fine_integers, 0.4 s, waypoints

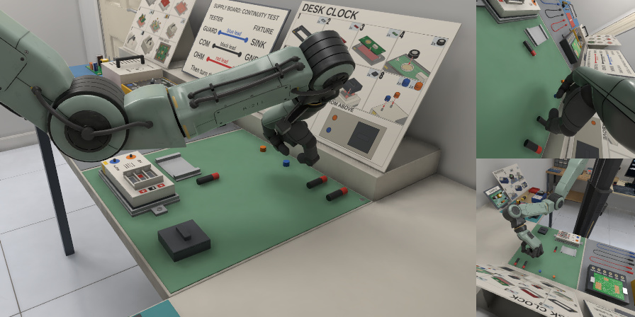R 498 499 64, 21 31 -93, -88 48 -4, 16, tips 22 31 129, 23 80 130, 8 53 89, -13 48 79. Base. Camera 712 -220 439, -38 80 -45, 90 43 0
49796,49869,6422,-14273,23901,2209,1612,2200,3109,12887,2303,7985,13035,825,5278,8921,-1347,4835,7935,0,0,0

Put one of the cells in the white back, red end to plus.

54407,52870,2410,-14246,23933,1890,1386,2199,3330,12837,2303,7885,13035,826,5280,8932,-1347,4890,7864,9,-1,-4
